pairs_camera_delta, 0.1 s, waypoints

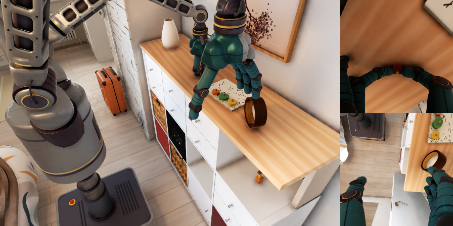R 179 -47 753, 8 77 64, 86 -38 35, 202, tips 0 -119 232, 37 116 235, 0 116 235, -37 116 235. L 194 -261 1401, 11 73 67, -38 65 -65, 23, tips 0 30 207, 37 -154 215, 0 -22 210, -37 -154 216. Camera 1834, -7 -77 -64

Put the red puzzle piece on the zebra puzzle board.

R: position x=+0 y=+0 z=+0 rotation rx=+0.0 ry=-0.6 rz=-0.4 index index_x=+0 index_y=+0 index_z=+0 ring ring_x=+0 ring_y=+0 ring_z=+0 | L: position x=+0 y=+1 z=+1 rotation rx=+0.6 ry=+0.3 rz=+0.5 grip=-15 thumb thumb_x=+0 thumb_y=-3 thumb_z=+0 index index_x=+0 index_y=+11 index_z=+7 middle middle_x=+0 middle_y=+3 middle_z=+0 ring ring_x=+0 ring_y=+10 ring_z=+7
